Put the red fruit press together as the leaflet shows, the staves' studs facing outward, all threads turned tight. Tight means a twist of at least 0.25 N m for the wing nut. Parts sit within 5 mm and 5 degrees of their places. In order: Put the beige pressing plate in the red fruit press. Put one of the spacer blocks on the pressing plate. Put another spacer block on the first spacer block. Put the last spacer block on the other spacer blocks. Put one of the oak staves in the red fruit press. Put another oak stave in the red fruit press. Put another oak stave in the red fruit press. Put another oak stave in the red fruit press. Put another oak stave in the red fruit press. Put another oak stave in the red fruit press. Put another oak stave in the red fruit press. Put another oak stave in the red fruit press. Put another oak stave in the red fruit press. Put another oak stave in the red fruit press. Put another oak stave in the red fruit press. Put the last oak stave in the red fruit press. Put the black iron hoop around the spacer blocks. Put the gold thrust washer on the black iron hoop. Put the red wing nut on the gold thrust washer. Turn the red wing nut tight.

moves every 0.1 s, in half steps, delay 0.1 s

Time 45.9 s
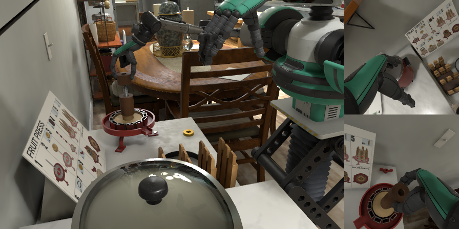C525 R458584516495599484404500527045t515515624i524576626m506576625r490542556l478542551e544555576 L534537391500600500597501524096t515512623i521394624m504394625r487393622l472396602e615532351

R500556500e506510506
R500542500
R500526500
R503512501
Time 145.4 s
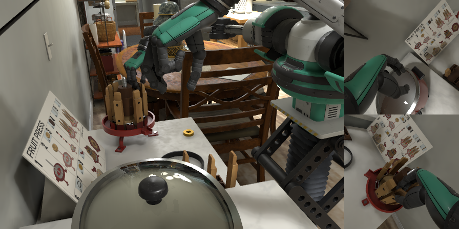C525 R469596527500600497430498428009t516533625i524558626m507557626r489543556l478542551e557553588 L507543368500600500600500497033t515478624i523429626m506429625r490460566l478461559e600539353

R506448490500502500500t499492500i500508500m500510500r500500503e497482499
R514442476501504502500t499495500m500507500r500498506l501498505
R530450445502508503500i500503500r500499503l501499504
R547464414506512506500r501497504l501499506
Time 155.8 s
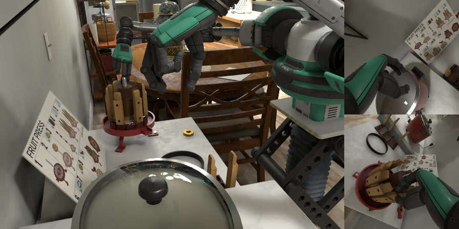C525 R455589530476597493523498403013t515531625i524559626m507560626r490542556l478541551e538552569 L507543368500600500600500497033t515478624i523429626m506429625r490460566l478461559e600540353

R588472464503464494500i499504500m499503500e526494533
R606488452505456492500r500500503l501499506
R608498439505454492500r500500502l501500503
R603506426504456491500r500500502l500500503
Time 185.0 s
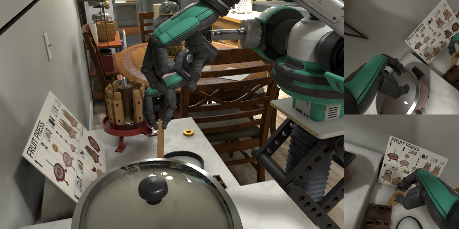C525 R493586423491596474400493506005t515534624i525553626m507555625r490541557l479540552e527548519 L507543368500600500600500497033t515477624i523429626m506429625r490460566l478461559e600540353

R454492615501560497500e499494545
R454494615501560497500r500501499l500501499
R452496616501560497500
R452498616501560497500
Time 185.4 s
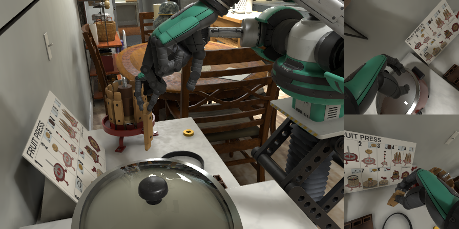C525 R483583447483596479412495548005t515534624i525553626m505555625r490542556l478542551e526547530 L507543368500600500600500497033t515478624i523429626m506429625r490460566l478461559e600540353

R451498614501560497500e503490533
R451498614501560497500e506462529
R453498613501560497500e509446527
R455496610500558500500e509450520
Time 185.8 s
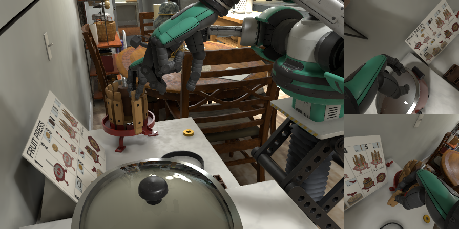C525 R472583472477596487441497581005t515534624i525553626m505555625r490543556l478542551e527544537 L507543368500600500600500497033t515478624i523429626m506429625r490460566l478461559e600540353

R461498592500548500500e506472515
R472498570500536500500e504490511
R485508541501522497500e501506506
R491502517500510500500
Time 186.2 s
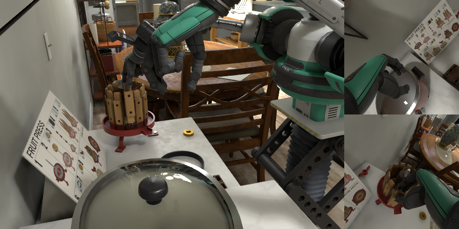C525 R464583492474597495473497596005t515534624i525553626m505555625r490543556l478542551e528538541 L507544368500600500600500497033t515478624i523429626m506429625r490460566l478461559e600540353

R499506505
hold
R502500499
hold
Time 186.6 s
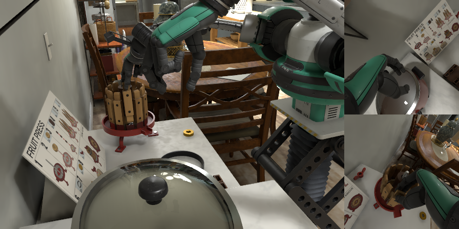C525 R463584495474597496477498597005t515534624i525553626m505555625r490543556l478542551e528538542 L507543368500600500600500497033t515478624i523429626m506429625r490460566l478461559e600540353

R498500501
R498502508500504500500
R496506516500508500500
R495508519t504520492i496489495m500491495r500501500
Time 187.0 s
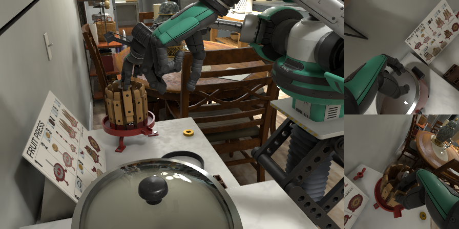C525 R462584495474597497478497598005t515534624i525553626m505555625r490543556l478542551e528538542 L507543368500600500600500497033t515478624i523429626m506429625r490460566l478461559e600540353

R496508516
R498506513
R500506507
R499508503t503519493m500492496
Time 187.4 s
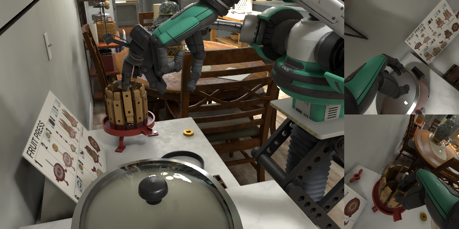C525 R461586499474597497481498598004t516535624i523554626m505554625r490543556l478542551e529539544 L507543368500600500600500497033t515477624i523429626m506429625r490460566l478461559e600540353

R500510500
R501514502498500501500
R501518502
R502522503497500499500
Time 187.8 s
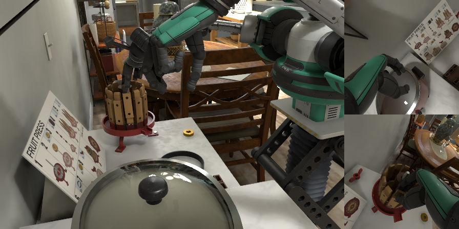C525 R461588499474596497481498598004t516535624i523554626m506554625r490543556l478542551e529540544 L507543368500600500600500497033t515477624i523429626m506429625r490460566l478461559e600540353

R501534506496500498500
R500536507e502510511
R499540505496500498500t499519493i499489496e501506506
R500542504e499510503
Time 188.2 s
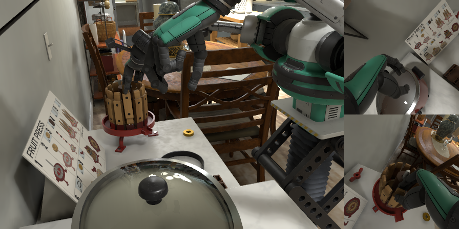C525 R462590500473596494481500598004t518535624i523555626m506555625r490543556l478542551e529541546 L507543368500600500600500497033t515478624i523429626m506429625r490460566l478461559e600540353

R498540504e497516499
Re496520498
hold
R497536502
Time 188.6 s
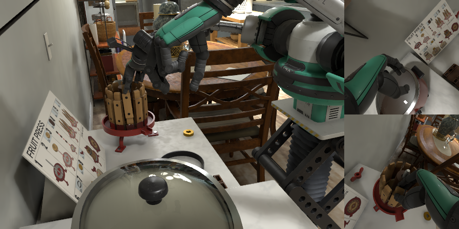C525 R462591500472596492481502598004t521537623i525556626m506556625r490543556l478542551e529542547 L508543368500600500600500497033t515478624i523429626m506429625r490460566l478461559e600540353

R498526501
R498510501
R498490501
R497472499
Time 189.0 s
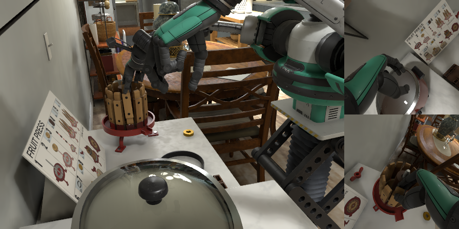C525 R462591500473596493481502598004t520536623i525556626m506556625r490543556l478542551e529542547 L507543368500600500600500497033t515478624i523429626m506429625r490460566l478461559e600540353

R501462490504498500500
R507466480504496500500t499518494i497490496e500480484
R510480473504496500500e498482478
R507492473504496500500
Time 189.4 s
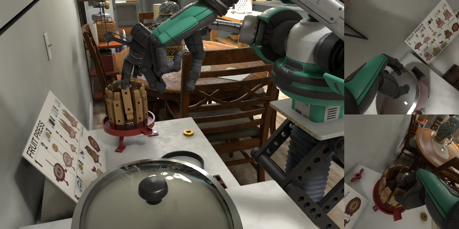C525 R462585499474596495479500598005t519535624i525555626m506555625r490543556l478542551e529539545 L507543368500600500600500497033t515478624i523429626m506429625r490460566l478461559e599540353

R502500483504498500500
Rt500519493i497489496
R500500500
hold
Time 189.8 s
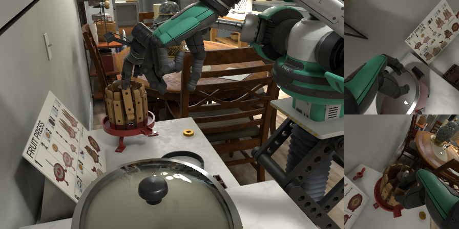C525 R463584495475597497478497597005t519536624i524555626m506555625r490543556l478542551e528538541 L507543368500600500600500497033t515478624i523429626m506429625r490460566l478461559e600540353

hold
hold
R501506509497496506500
R499512519494492510500
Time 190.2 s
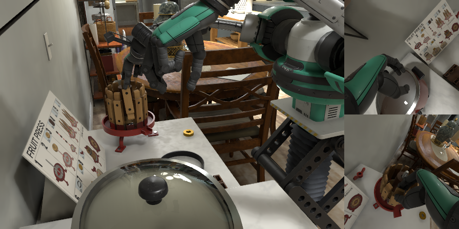C525 R463584495475597497478497597005t519536624i524555626m506555625r490543556l478542551e528538541 L507543368500600500600500497033t515478624i523429626m506429625r490460566l478461559e600540353

R497516523
R497516518
R497512511
R499510505
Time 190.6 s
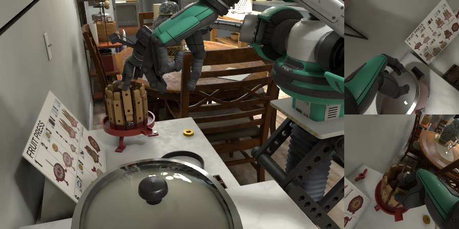C525 R462587499470595493474499597005t519536624i524555626m506555625r490543556l478542551e529539547 L507543368500600500600500497033t515478624i523429626m506429625r490460566l478461559e600540353

R501508502
R503510501498500501500t501519493
R503514501
R501518502499500503500
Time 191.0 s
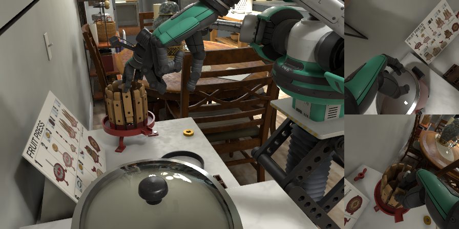C525 R462589499470595493474499597005t519536624i524555626m506555625r490543556l478542551e530540548 L507543368500600500600500497033t515477624i523429626m506429625r490460566l478461559e600540353

R502522503499500503500
R503526505497500502500
R503526505496500500500
R502524503496500500500
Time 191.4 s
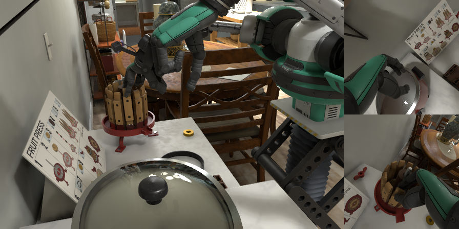C525 R462594500469595492474500597004t520536624i524555626m506555625r490543556l478542551e530542550 L507543368500600500600500497033t515478624i523429626m506429625r490460566l478461559e600540353

R502516503
hold
hold
hold
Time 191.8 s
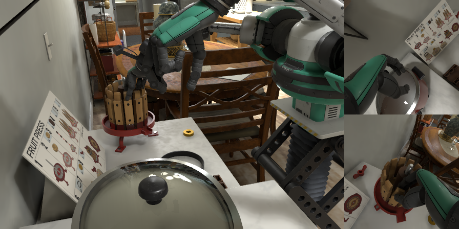C525 R463597500469594490474501597005t520536624i524555626m506555625r490543556l478542551e530544551 L507543368500600500600500497033t515478624i523429626m506429625r490460566l478461559e600540353

R499502498t500510497i499495498m500495498
R499500498t499500500i500499500m500499500
Rt500499500i500501500m500501500
R500496500t500499500i500502500m500502500
R500480500t500499500i500502500m500503500
R502462499t500501500i500499500m500500499e503478501
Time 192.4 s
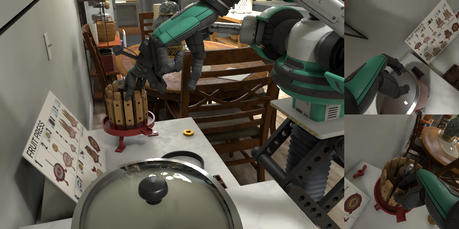C525 R462597500469595490474502597009t519533624i524557627m506557626r490543556l478542551e530544551 L507543368500600500600500497033t515477624i523429626m506429625r490460566l478461559e600540353

R509446495499500498500t500496500i499505500m500505500r500499501l500500501
R516438488498498497500t498493500i499509499m500507500r500498503l500498504
R535450473494496490500t497495500i499508499m500507500r500497504l500499503
R552474458493494483500t497498500i500504499r500498506l501499504
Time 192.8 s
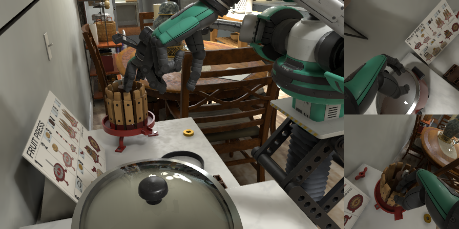C525 R464587499470595489474503596017t519530624i524562626m506562625r490542557l478541552e531539551 L507543368500600500600500497033t515478624i523429626m506429625r490460566l478461559e600539353

R562512452491492480500t498500500r500500504l500500503
R566548454490490478500t498501500r500500504l501498504e497516499
R563578461489488477500e498528504
R558594468490488478500r500500502l501499503e497536502
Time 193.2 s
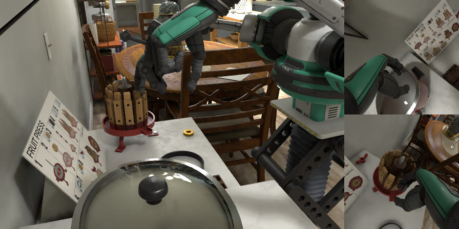C525 R477588489484597481469513594023t516528624i524566625m506565625r490541563l478540557e530540550 L507543368500600500600500497033t515478624i523429626m506429625r490460566l478461559e600540353

R554602473489490481500r500500502
R550606475490490483500
R550608478492490482500
R548606479493490483500
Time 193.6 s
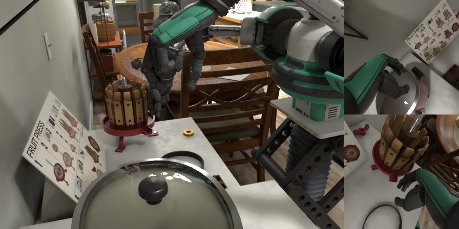C525 R490610483499596473464525590022t515529624i524566625m506565625r490540566l479539560e530549550 L507543368500600500600500497033t515478624i523429626m506429625r490460566l478461559e600539353

R543598482494490485500e500540493
R538588485495492487500e500534493
R524562490496494493500e501526495
R511536496498496497500
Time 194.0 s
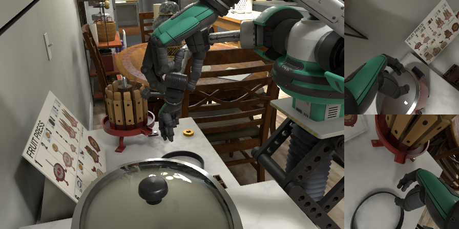C525 R499631478512594470462533586022t515529624i524566625m506565625r490540566l479539560e530559549 L507543368500600500600500497033t515478624i523429626m506429625r490460566l478461559e600540353

R503512498
R503504501
hold
hold
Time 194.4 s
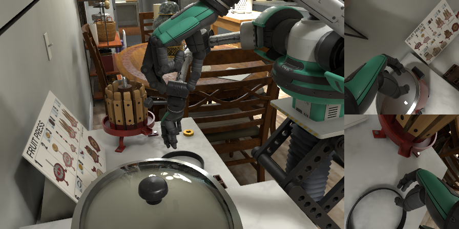C525 R501636478514594469461534585022t515529624i524566625m506565625r490540566l479539560e530561548 L507543368500600500600500497033t515477624i523429626m506429625r490460566l478461559e600539353

R497520502
R495538503
R498542504
R500534500
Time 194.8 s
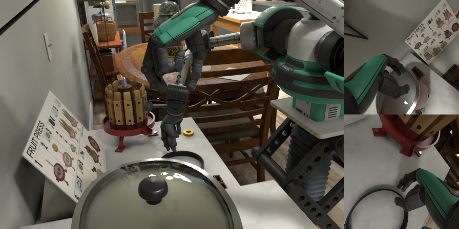C525 R501640478515594469461534585022t515529624i524566625m506565625r490540566l479539560e530563548 L507543368500600500600500497033t515477624i523429626m506429625r490460566l478461559e600539353

R500520500
hold
R503504501
Rt500503500i500500501m500498500
